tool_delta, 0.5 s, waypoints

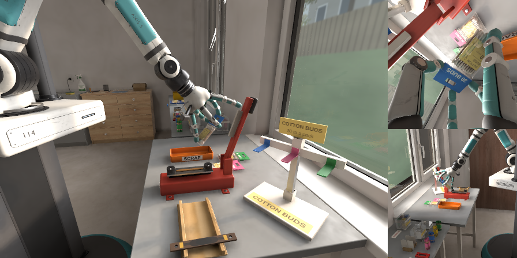R 76 183 650, 64 74 21, -13 -16 98, 68, tips 0 -41 147, 99 -32 140, 26 38 147, -23 31 146, -97 -32 141. Base. Camera 386, -1 32 95, 100 2 0

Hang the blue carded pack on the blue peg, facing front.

R495409453478470491486t500505499i504499497m497493499r500500500l500500500 B500500500
